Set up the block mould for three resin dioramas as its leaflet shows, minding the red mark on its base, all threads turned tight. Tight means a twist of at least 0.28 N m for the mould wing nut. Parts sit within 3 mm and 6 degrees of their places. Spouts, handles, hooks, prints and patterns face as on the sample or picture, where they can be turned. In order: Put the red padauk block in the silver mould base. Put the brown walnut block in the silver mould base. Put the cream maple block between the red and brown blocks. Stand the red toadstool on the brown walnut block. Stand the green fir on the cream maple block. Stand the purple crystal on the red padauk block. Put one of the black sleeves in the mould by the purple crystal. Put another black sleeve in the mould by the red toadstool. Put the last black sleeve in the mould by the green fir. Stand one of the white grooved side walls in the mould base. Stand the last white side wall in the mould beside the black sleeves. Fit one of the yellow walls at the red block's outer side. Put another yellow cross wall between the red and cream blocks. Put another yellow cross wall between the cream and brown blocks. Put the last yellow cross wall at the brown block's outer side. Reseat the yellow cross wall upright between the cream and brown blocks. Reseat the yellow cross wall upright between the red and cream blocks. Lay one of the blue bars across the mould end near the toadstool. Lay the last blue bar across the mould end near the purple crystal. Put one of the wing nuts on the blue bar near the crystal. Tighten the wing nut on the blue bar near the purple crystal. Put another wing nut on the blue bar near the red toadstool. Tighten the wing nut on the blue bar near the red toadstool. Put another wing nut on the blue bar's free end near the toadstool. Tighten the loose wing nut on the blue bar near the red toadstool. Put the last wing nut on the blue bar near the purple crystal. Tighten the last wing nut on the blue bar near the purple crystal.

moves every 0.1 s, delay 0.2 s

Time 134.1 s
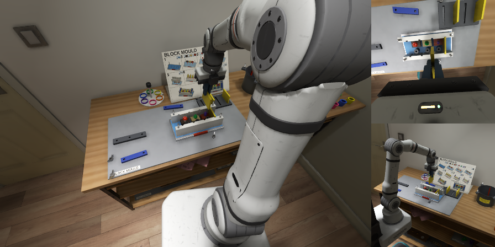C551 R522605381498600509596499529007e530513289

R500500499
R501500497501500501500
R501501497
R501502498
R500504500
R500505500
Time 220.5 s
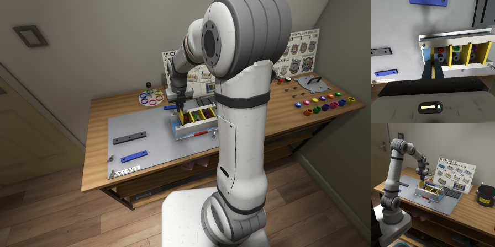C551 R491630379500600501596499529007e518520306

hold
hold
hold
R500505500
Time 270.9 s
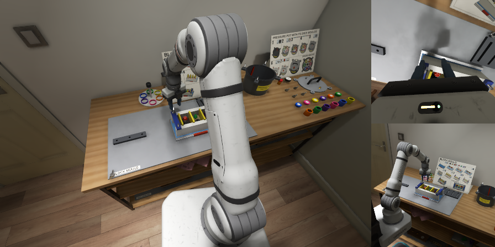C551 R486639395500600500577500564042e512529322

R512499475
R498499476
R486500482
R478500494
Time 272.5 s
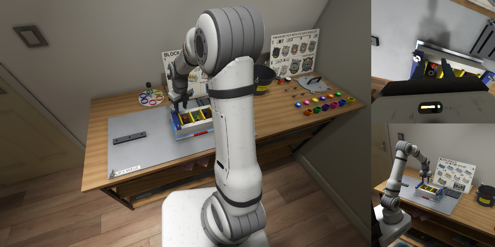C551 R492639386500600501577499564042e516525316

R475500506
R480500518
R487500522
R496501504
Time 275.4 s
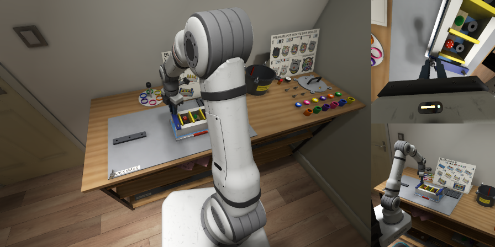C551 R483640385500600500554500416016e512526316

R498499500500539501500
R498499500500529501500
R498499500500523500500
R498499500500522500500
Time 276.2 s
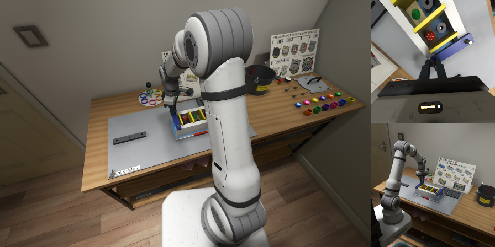C551 R482640385500600501471501404016e511526316

R499499500500510500500
R499499500500509500500
R500500500500498500500
hold
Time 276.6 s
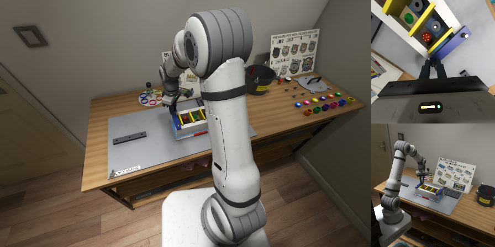C551 R482640385500600500459500409016e511526316

hold
hold
hold
R500500500500499500510
R500500500500499500507
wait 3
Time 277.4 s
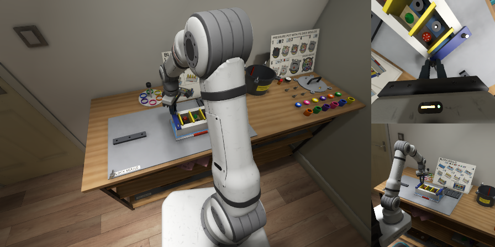C551 R482640385500600500463501407016e512526316

hold
hold
hold
hold
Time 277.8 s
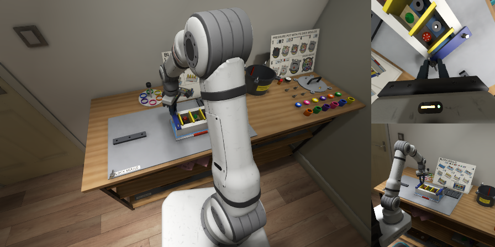C551 R482640385500600500463501407023e512526316

hold
R500491499
R498482498500499500500
R491474490500493500500
R483473481500486500507
R474484470500479500500
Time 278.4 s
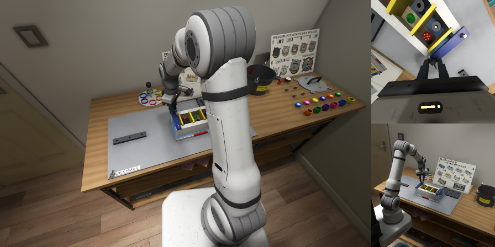C551 R482636385500600500464501407023e512525315

R469500463500475500500
R466510460499473500500
R465512460499472500500
R465512460500471500500
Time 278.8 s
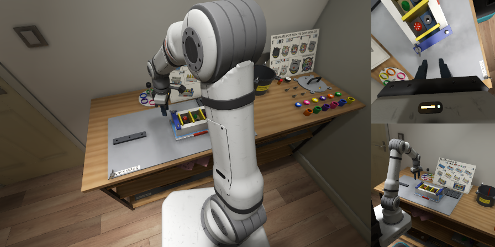C551 R472630374500600501490501400030e510521306

R465512460500471500500
R466512459499472501500
R466512459499472501500
R465511460499472500500
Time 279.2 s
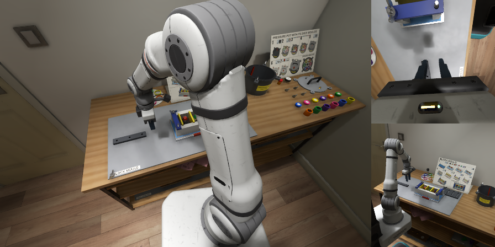C551 R457635357501600501532501405030e505520300

R465512460499472500500
R465512460499472501500
R466512460500472501500
R466512460500472500500
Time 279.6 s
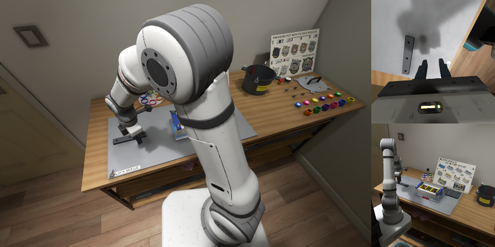C551 R441641338501600500571500430030e495522295

R465513460499472500500
R465513461499473501500
R468514464499474501500
R476515472500480500500
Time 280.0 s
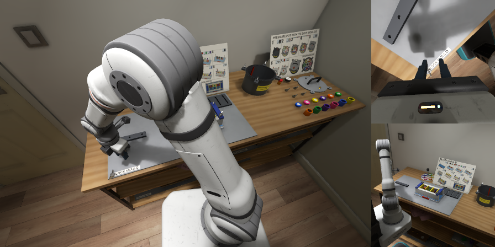C551 R428646323501600500591499459030e488524291

R484516482500487500500
R492513490499494501500
R497509496499498501500
R499506499500499500500
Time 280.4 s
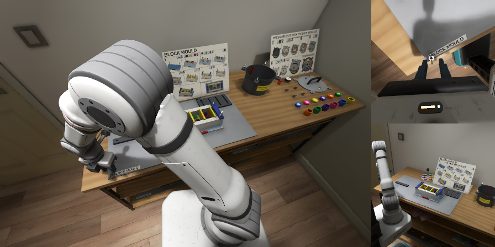C551 R417653310501600501599500489030e478529288

hold
R500501500
hold
hold
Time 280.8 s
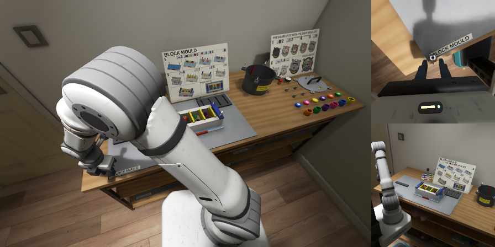C551 R416655310500600500600500491030e477530288

hold
hold
R500506502
R500513503
R500518503500501500500
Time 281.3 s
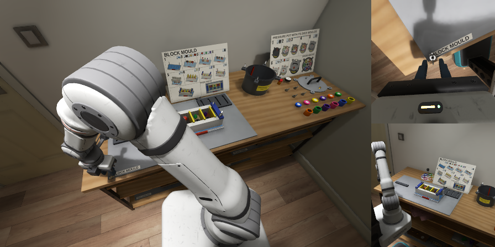C551 R416655310500600500600500491030e477530288

R500517501
R500511500
hold
hold
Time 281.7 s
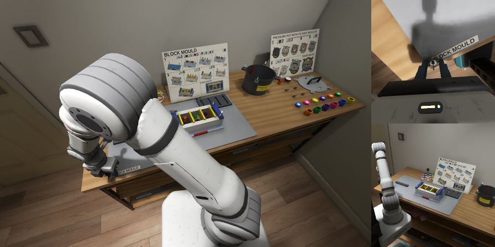C551 R416662311500600500599500490030e473533290

R500499500500500500481
hold
hold
hold
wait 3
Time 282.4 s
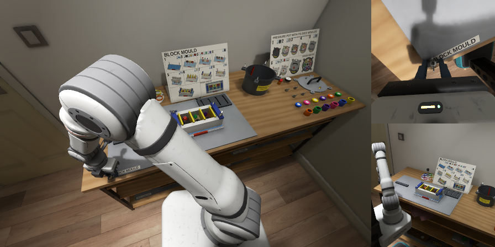C551 R416662311500600500599500490029e472533290

hold
hold
hold
R502493502500498500500
R506485505500496500500
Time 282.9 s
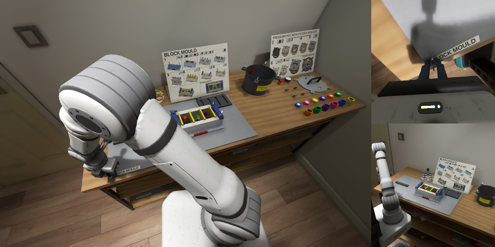C551 R416662311500600500599500490017e472533290

R518479512500489500500
R529477520499482500500
R537478526499477500500
R540481529500474500500
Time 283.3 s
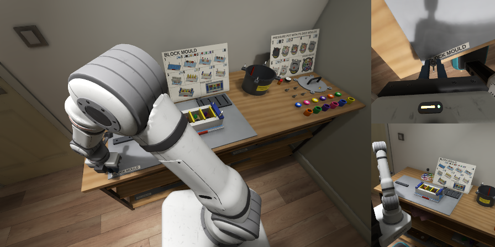C551 R423655316500600500600500505017e481528291

R542484530501473500500
R542484530500473500500
R542483530500473499500
R541483530500473499500
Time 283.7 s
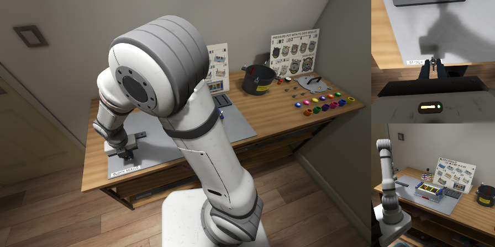C551 R440647328499600500591501542017e494522293

R541483530501473500500
R542484530501473500500
R542484530500473499500
R541483530500473499500
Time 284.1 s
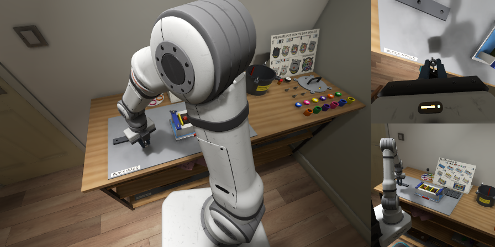C551 R458640340499600500568501574017e506518293

R541483530500473500500
R541483530501473500500
R540485530501473500500
R537488528501475499500
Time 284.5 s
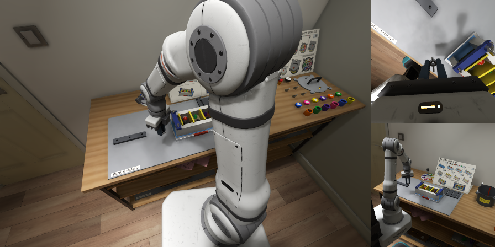C551 R475633353499600499535501594017e515516293

R530495522500481499500
R520502515500487499500
R510507509500492500500
R504507504
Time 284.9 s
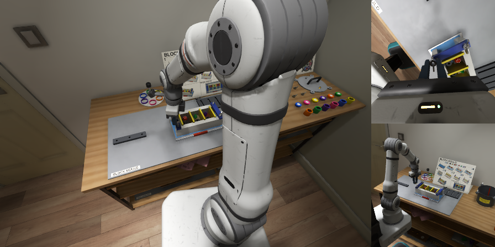C551 R487631361500600499508501600017e519516295

R502505501
hold
R500501500
hold
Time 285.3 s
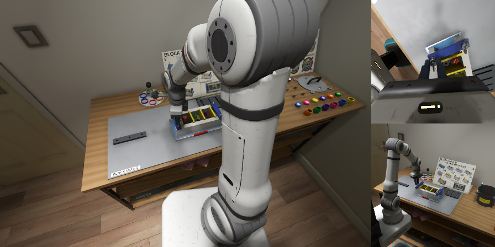C551 R489633363500600500504500600017e519516297

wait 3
R500501500
R500503500501500500500
R499505500
R499505499
R500505500
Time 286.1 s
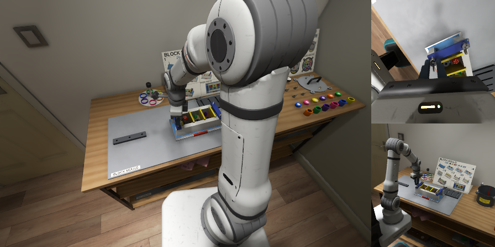C551 R489634363500600500504500600017e518517298

R500505500
R500506500
R500505500
R500505499
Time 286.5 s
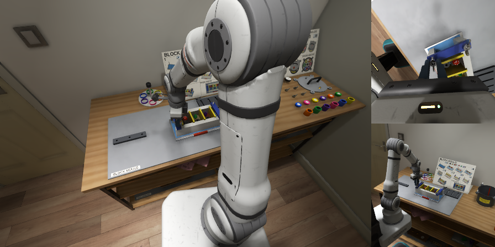C551 R489637363500600501504499600017e518517299

R500505500
R500504500
R500503499
hold
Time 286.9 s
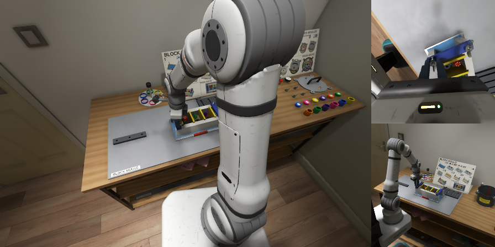C551 R489639363500600501504499600017e517518300

hold
R500503500500523500500
R500502500500545500500
R500502499500556500500
R500501499500553500525
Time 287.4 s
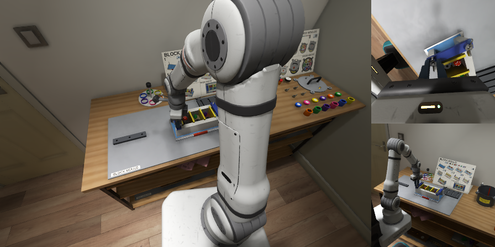C551 R489639363500600501525499597017e517518300

R500501499500534500500
R499501499500514500500
hold
hold
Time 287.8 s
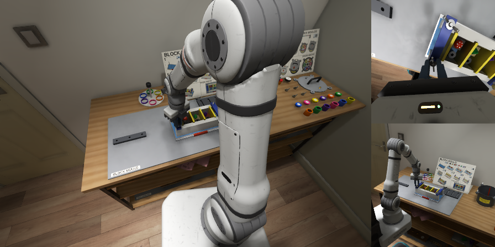C551 R489639363500600501574499568020e517517300

hold
R501499498
R502499487
R502498475
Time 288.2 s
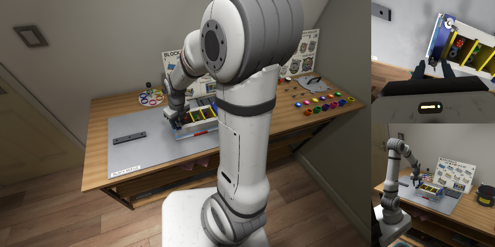C551 R489639363500600501576499566042e517517300

R495498474
R486499482
R478500495
R475500506
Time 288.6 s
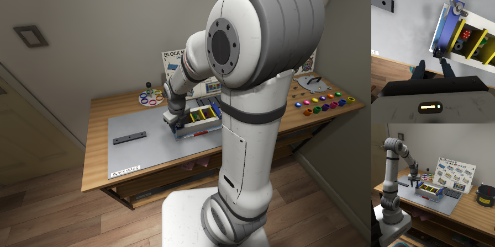C551 R489638355500600501576499566042e518516295

R480500518
R489501525
R502500523
R513500517
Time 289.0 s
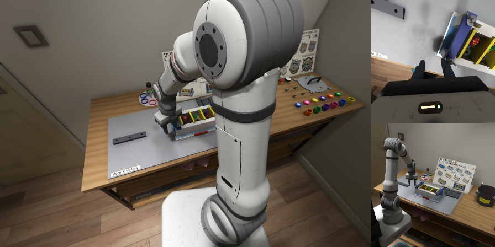C551 R479638358500600501576499565042e514518300

R522499506
R525500494
R520500482
R512499475
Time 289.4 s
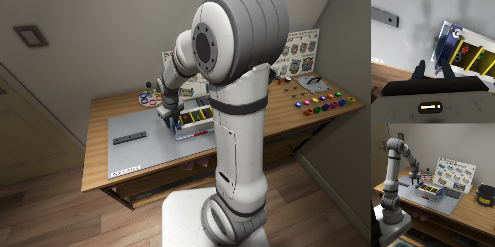C551 R485638363500600501576500566042e517518300

R498499476
R487500482
R478500494
R475500506
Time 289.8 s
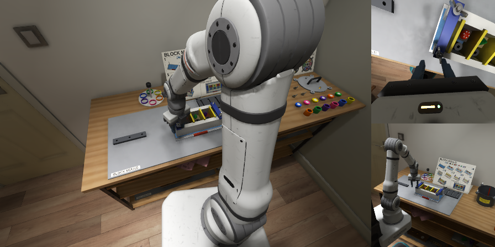C551 R488638355500600501576499566042e518515294

R480500518
R489501524
R502500523
R513500518
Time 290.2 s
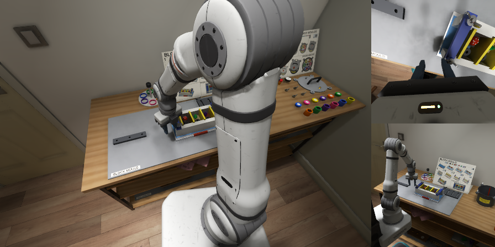C551 R480638357500600501576499565042e515517298

R521499506
R524500494
R520500482
R513499476
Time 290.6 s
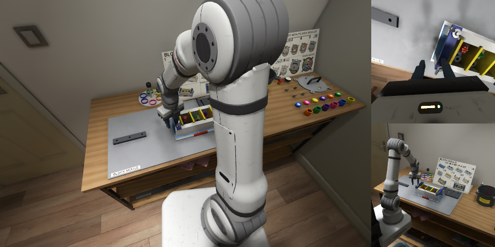C551 R485638363500600501576500566042e516518300

R499499476
R487500481
R478500493
R476500506
